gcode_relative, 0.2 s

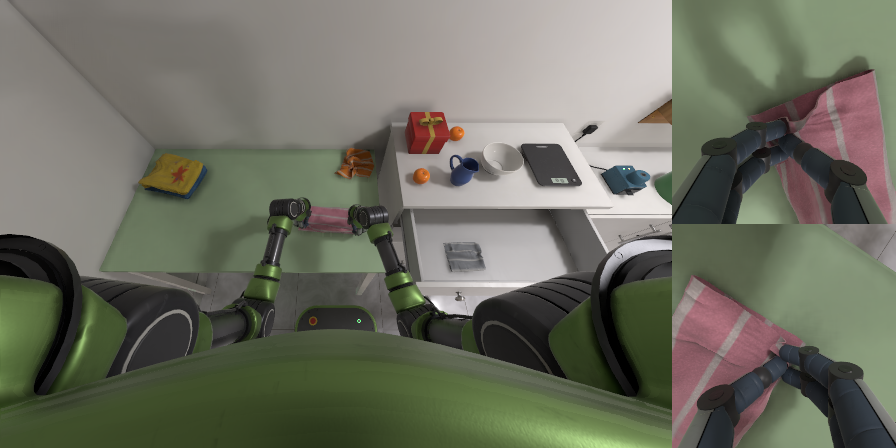R 492 -83 810, 0 0 -100, -84 -54 0, 0, tips 0 -6 145, 12 4 147, -12 4 147. L 521 135 811, 1 0 -100, 86 -51 1, 0, tips 0 4 145, 12 -7 147, -12 -1 146. Base. Head 0 64. Camera 95 0 1683, 43 0 -90, 0 -100 0

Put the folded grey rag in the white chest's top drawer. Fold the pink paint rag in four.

T1 G91 G1 X-0.7 Y0.0 Z-2.1
T2 G91 G1 X-0.3 Y0.0 Z-2.1
